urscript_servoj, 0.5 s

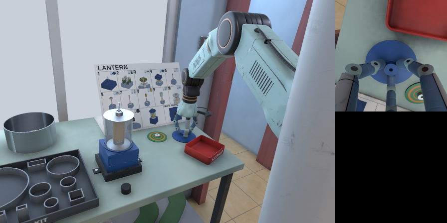R joints 14 54 71 1 50 -107, 598 -151 20, -1 0 -100, -5 100 0, 26, tips 0 -21 146, 17 10 147, -18 11 146. Torso joints 309. Camera -107 358 503, 79 -46 -41, -46 -88 10
servoj([0.2401, 0.9481, 1.2320, 0.0217, 0.8776, -1.8691])
rq_move(209)
set_thumb([0.000, -0.021, 0.146])
set_index([0.017, 0.010, 0.147])
set_middle([-0.018, 0.011, 0.146])
set_torso([0.309])

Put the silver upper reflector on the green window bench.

servoj([0.2399, 0.9470, 1.2335, 0.0214, 0.8771, -1.8685])
rq_move(184)
set_thumb([0.000, -0.028, 0.146])
set_index([0.024, 0.015, 0.147])
set_middle([-0.024, 0.014, 0.146])
